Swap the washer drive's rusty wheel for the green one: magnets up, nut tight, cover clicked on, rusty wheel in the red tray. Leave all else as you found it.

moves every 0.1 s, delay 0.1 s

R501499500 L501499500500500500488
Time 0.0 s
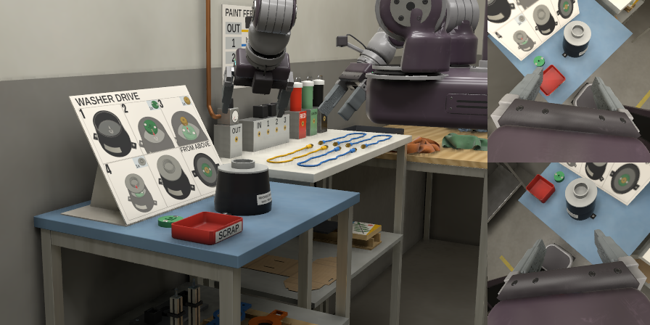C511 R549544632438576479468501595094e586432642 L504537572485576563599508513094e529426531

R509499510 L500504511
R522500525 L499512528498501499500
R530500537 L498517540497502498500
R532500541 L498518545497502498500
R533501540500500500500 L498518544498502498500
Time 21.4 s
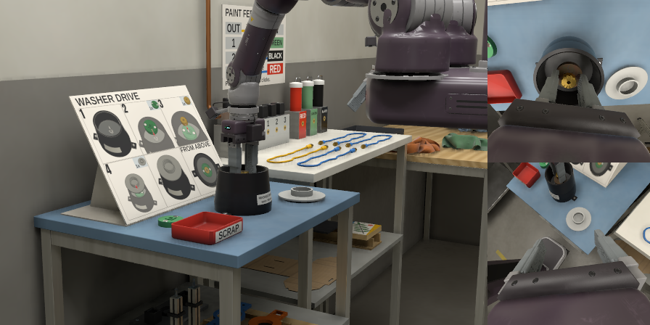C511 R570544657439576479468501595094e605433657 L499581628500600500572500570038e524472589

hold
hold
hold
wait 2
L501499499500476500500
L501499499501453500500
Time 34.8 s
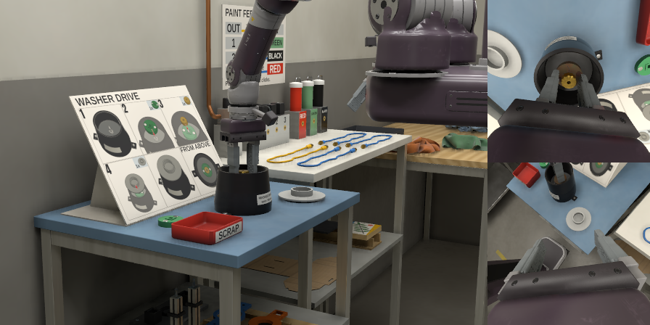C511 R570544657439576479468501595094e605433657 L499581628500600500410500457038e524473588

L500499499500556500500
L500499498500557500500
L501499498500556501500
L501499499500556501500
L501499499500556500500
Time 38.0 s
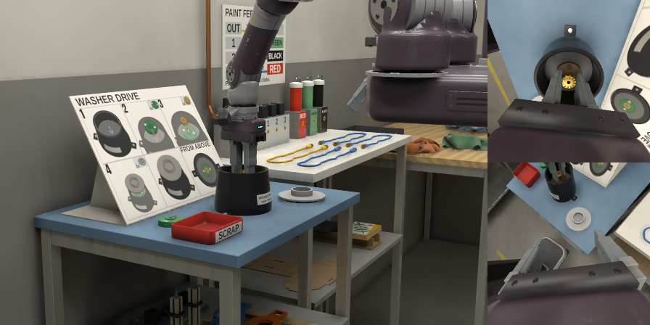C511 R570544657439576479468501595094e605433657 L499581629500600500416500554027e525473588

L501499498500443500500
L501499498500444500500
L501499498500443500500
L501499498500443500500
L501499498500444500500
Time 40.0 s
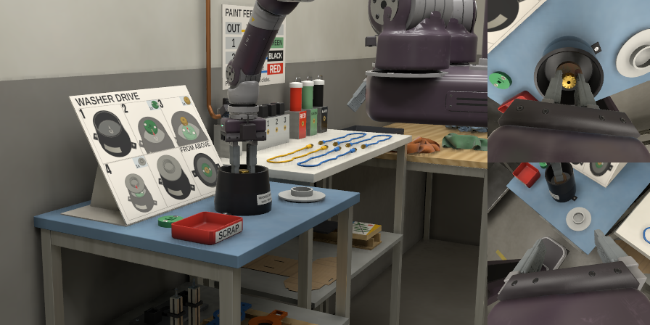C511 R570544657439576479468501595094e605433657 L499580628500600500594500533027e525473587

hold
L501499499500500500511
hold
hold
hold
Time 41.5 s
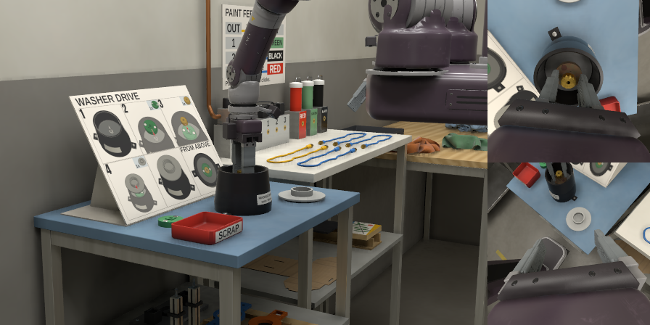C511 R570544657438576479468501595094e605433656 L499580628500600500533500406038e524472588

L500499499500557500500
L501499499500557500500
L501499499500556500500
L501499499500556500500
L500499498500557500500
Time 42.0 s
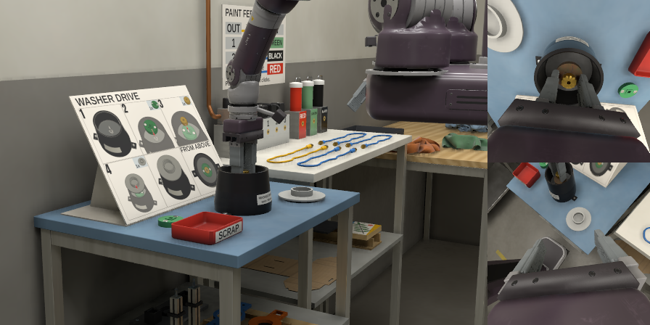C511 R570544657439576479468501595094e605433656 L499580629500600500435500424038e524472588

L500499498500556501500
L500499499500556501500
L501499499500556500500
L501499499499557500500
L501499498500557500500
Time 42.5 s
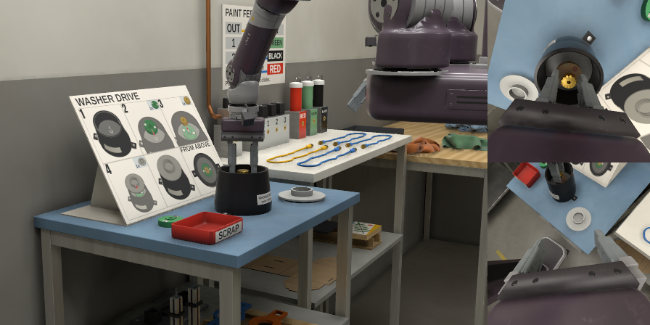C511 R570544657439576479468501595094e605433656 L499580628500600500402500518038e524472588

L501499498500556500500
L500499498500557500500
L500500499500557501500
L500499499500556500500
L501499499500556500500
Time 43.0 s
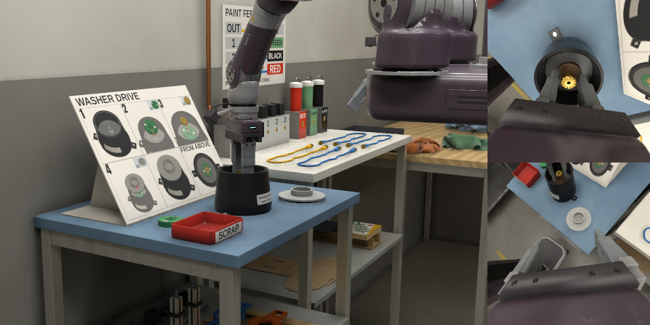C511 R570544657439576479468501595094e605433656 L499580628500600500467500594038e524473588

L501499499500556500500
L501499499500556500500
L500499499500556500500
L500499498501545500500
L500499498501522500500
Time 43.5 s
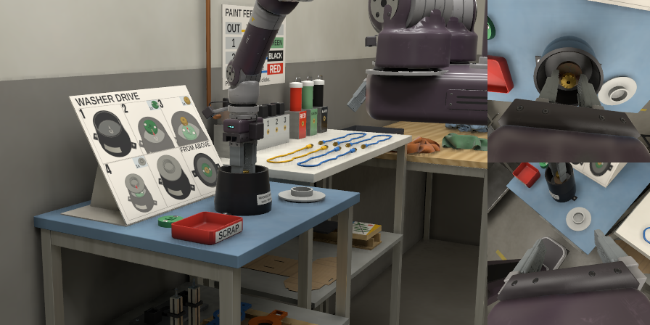C511 R570544657439576479468501595094e605433656 L499580629500600499563500577038e525473588

hold
L501499499500500500500
L501499499500500500462
hold
L500499499
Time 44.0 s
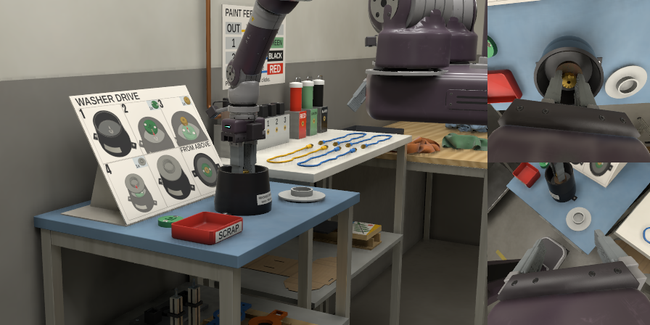C511 R570544657439576479468501595094e605433656 L499580628500600500572500570027e525473588

hold
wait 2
L500499499500477500500
L500499499500454500500
L500499499500445500500
L500499499500444500500
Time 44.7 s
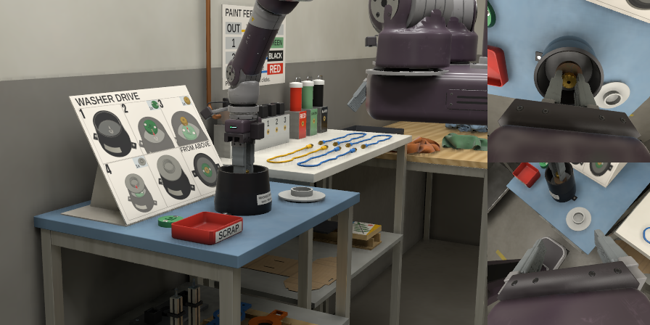C511 R570544657438576479468501595094e605433656 L499580628500600500536500593027e525473588

L500499499500444500500
L500499499500444500500
L500499498500444500500
L500499498500444500500
L500499498500445500500
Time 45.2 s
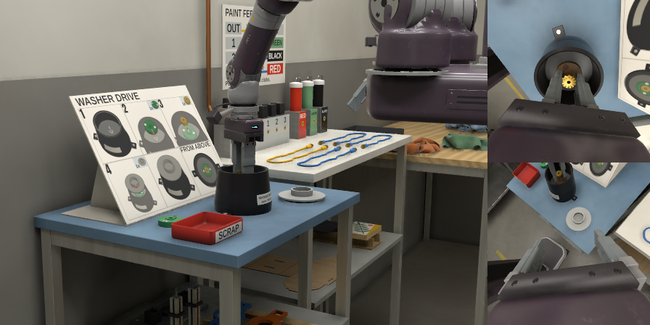C511 R570544657438576479468501595094e605433656 L499580629500600500438500579027e525473588

L500499498500445500500
L500499498500444500500
L500499498500444500500
L501499498500445500500
L501499498500445500500
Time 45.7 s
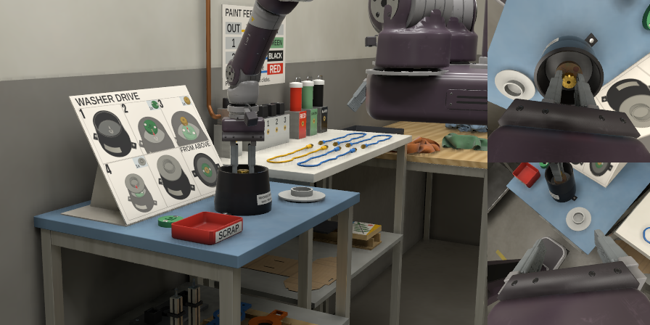C511 R570544657439576479468501595094e605433656 L499580629500600500401500488027e524473588

L501499498500444500500
L501499498500444500500
L501499498500444500500
L501499498500445500500
L501499498500444500500
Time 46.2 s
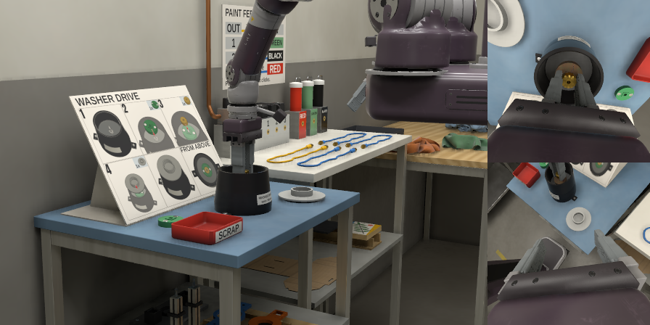C511 R570544657439576479468501595094e605433656 L499580629500600500459500409027e525473588

L501499498500444500500
L501499498500445500500
L501499498500445500500
L501499499500444500500
L501498499500444500500
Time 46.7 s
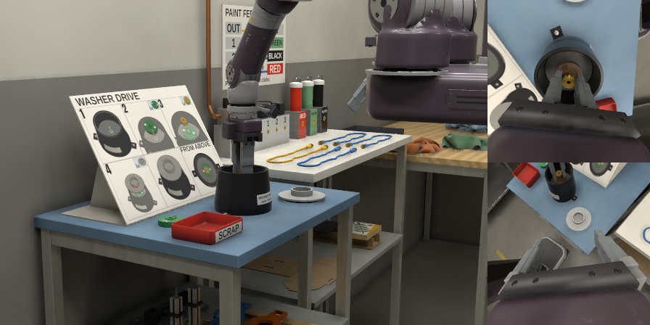C511 R570544657439576479468501595094e605433656 L499580628500600500557500418027e525473587

L501498499500445500500
L501497499500444500500
L501497499500444500500
L501497499500448500500
L501497499500468500500
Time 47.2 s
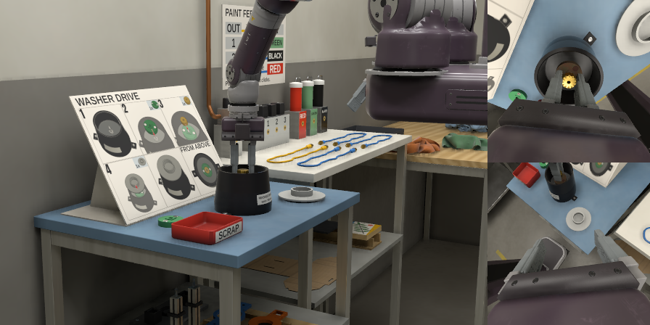C511 R570544657439576479468501595094e605433656 L499580628500600500600500506027e525473587

L500499499500488500500
L500499499
hold
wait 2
L501492499
L501485497
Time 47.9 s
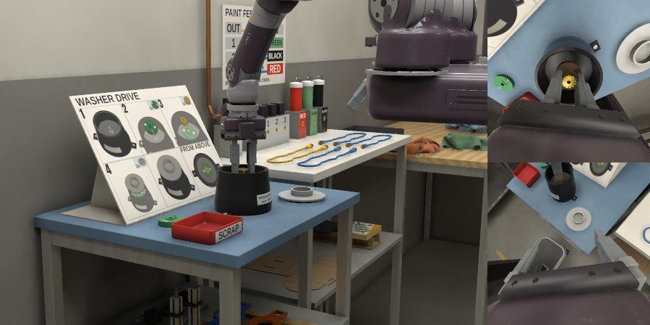C511 R570544657439576479468501595094e605433656 L499580628500600499597500525027e525472587

L502477486501501500500
L504474473500502500500
L506482459500502500500
L507494449499502500500
L507500445499502500500
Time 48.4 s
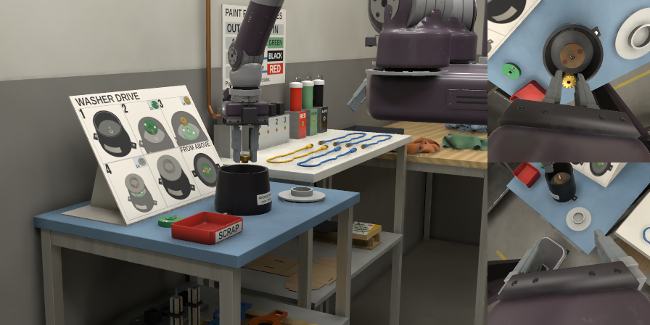C511 R570544657438576478468501595094e605433657 L500570619500600501597500523027e525459582

L507503446499502500500
L507513452499502499500
L506525460499502499500
L504536475499502500500
L502542488500502501500
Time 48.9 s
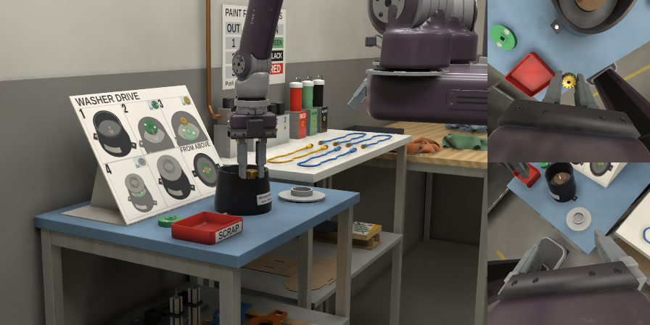C511 R570544657438576479468501595094e605433657 L504576594500600500598500519027e522454573

L500543496500502501500
L500541498
Re500500499 L501531499501501500500e491527510
L501519499
L500508499
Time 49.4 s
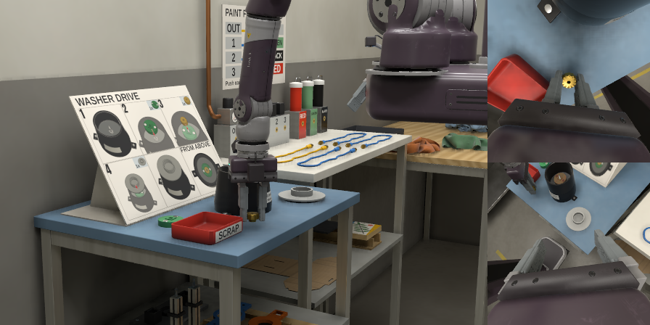C511 R570544657439576479468501595094e605433656 L504597591500600499599500516027e517472577

L500502499
hold
hold
L500501499500500500519
hold
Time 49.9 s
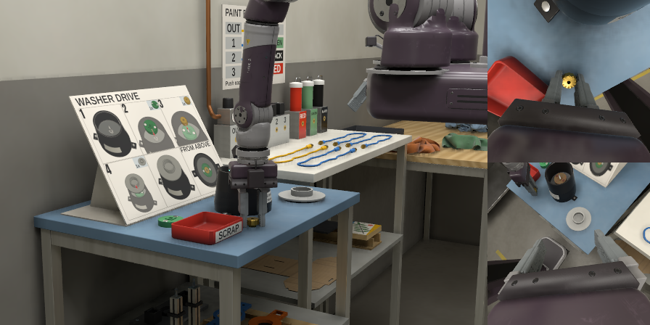C511 R570544657438576479468501595094e605433656 L504599591500600500599500516027e516474578

hold
hold
L501496499
L501479499
L500461499500501500500
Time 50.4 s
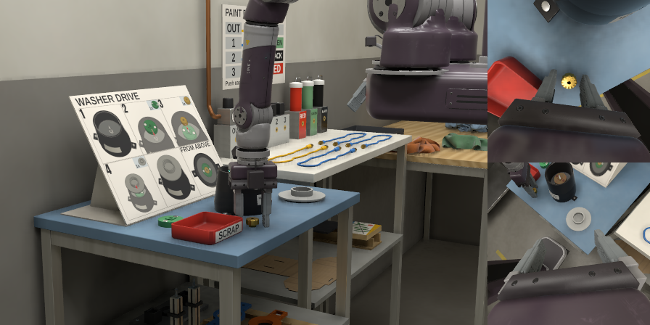C511 R570544657439576479468501595094e605433656 L504599591500600500599500516046e516474578

L500452501500502500500
L500452503500502500520
L499456513
L497464524499502499500
L495476536
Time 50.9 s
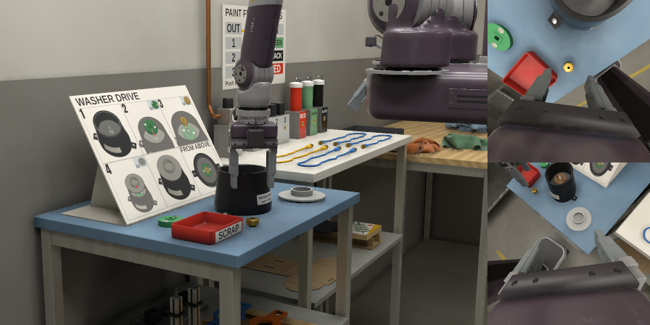C511 R570544657438576479468501595094e605433656 L504576593499600501599501514066e521454574

L494488543500502500500
L494496546
L494498547
L494499546500501500500
L495499543501502500500
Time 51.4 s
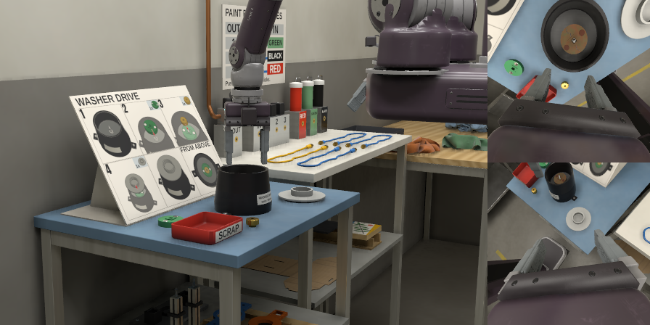C511 R570544657439576479468501595094e605433656 L500570616500600499599500511066e525457581

L497499527
L499499509
hold
L501499498
hold
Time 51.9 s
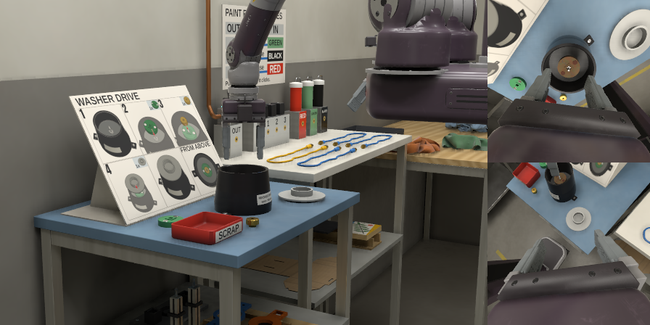C511 R570544657439576479468501595094e605433656 L499570628500600500600500509066e526464586

hold
hold
L500500500
hold
L501499499
hold
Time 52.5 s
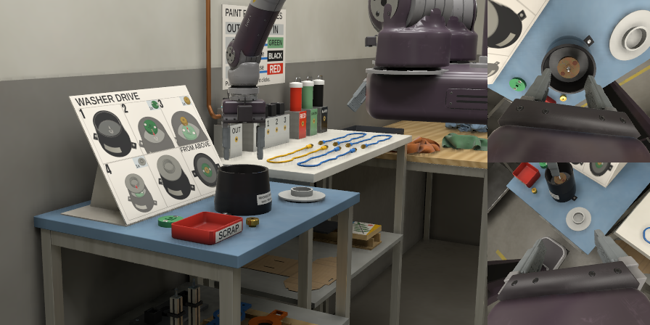C511 R570544657439576479468501595094e605433656 L499570629500600500600500509066e526464586

hold
L500512498
L500524498
L500528498
L500525499
L501520499
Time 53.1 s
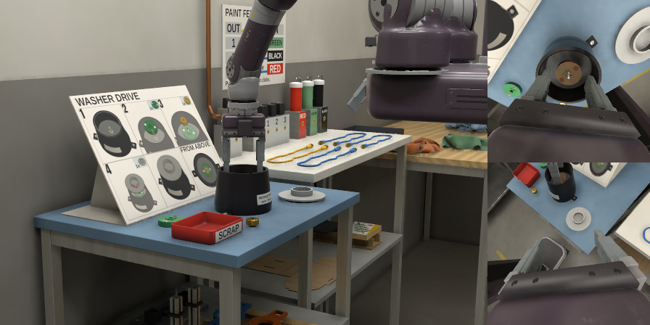C511 R570544657439576479468501595094e605433656 L499580628500600500600500509066e525471588

L501514499
hold
L500501498
hold
L501499498500500500460
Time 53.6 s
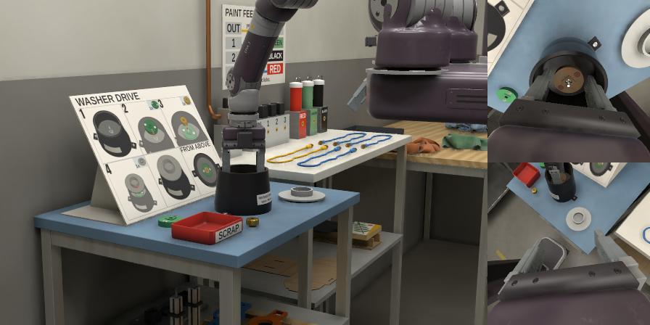C511 R570544657438576479468501595094e605433656 L499585628500600500600500509066e524476589

L501499499500500500460
L501499499500500500460
L500499499500500500490
L500499499500500500490
L501499499500500500490
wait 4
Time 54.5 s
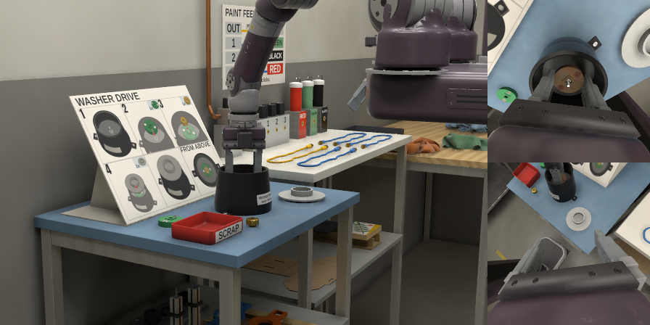C511 R570544657439576479468501595094e605433656 L499585628500600500600500509052e524476589

L500493499
L500487499
L501481499
L500476497
L497471488500498500500
L493471477500496500500
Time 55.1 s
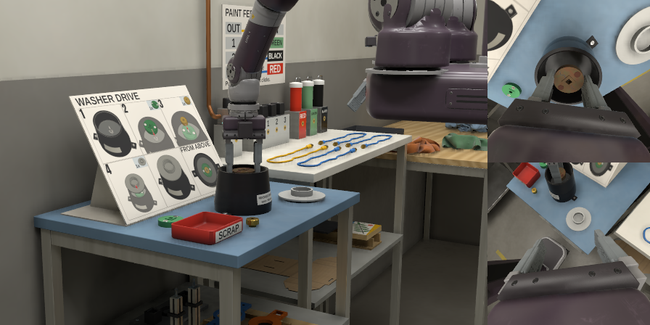C511 R570544657438576479468501595094e605433656 L499578628500600500600500509052e525470587

L488481463500495500500
L485492452499495499500
L483499447499495499500
L483500448499495500500
L483499447499495500500
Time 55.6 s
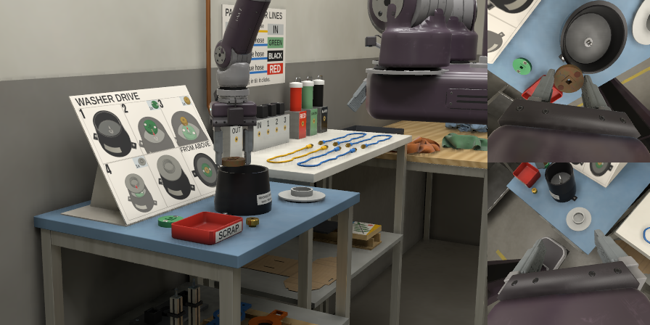C511 R570544657438576479468501595094e605433656 L493570609500600501598500517052e520457577

L483499447499495500500
L483501447499495500500
L484504449499495501500
L487515458500495501500
L491529469500495500500
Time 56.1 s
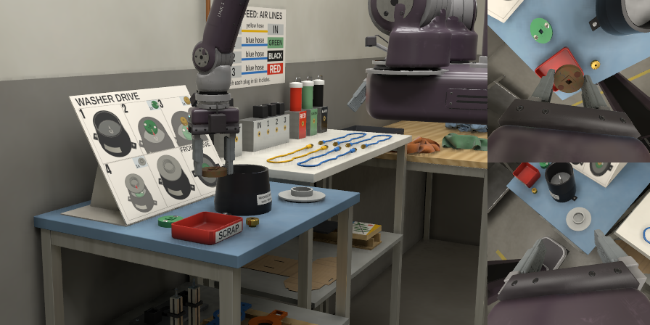C511 R570544657438576479468501595094e605433656 L484570582500600500596500526052e511452562

L494538484499495500500
L498539494499496501500
L501526499500498501500
L502509499
hold
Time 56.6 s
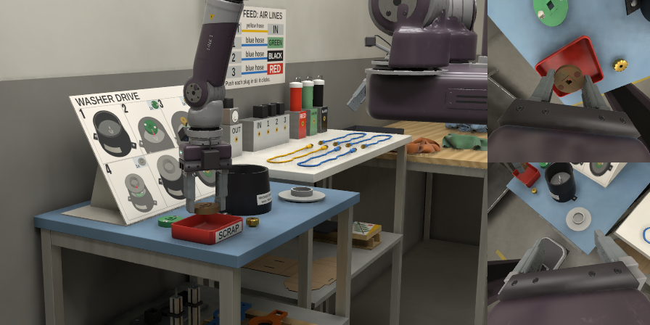C511 R570544657439576479468501595094e605433656 L481587575500600500594500533052e504465561

hold
L501516500
L502530500
L502527500
L501517499500499501512
